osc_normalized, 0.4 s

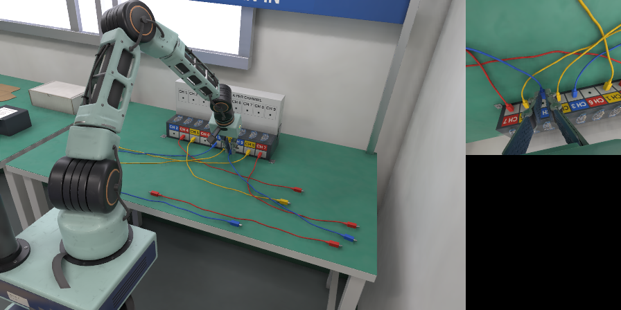R 651 -85 52, 50 2 -87, -4 100 0, 11. Base. Camera -407 -434 674, 82 26 -50, 34 -94 6

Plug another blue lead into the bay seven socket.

[0.054, -0.002, -0.038, 0.002, 0.007, -0.065, 1.00, 0.000, 0.000, 0.000]
